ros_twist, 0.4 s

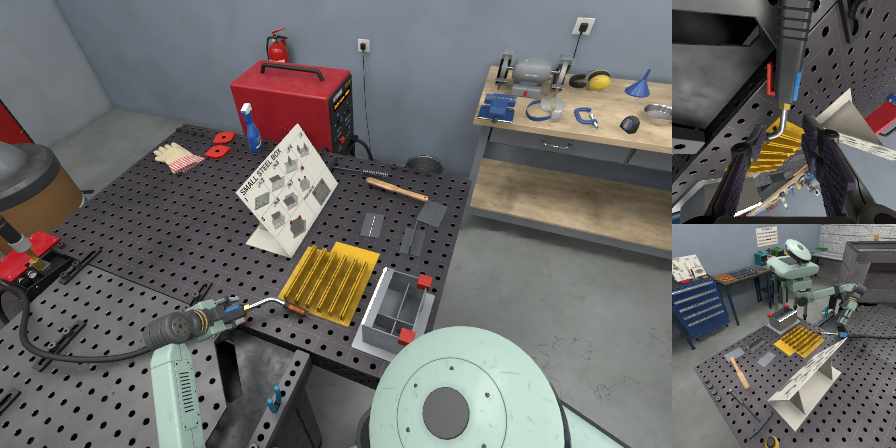R 734 32 127, 24 -62 -75, 84 -26 48, 46. Base. Camera 133 172 1001, 51 -47 -72, -72 -69 -7

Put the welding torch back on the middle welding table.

twist: {linear: {x: 0.027, y: 0.002, z: -0.095}, angular: {x: 0.21, y: -0.53, z: 0.18}}
gripper: {position: 0.074}
cmd_vel: {linear: {x: 0.000, y: 0.000}, angular: {z: 0.000}}
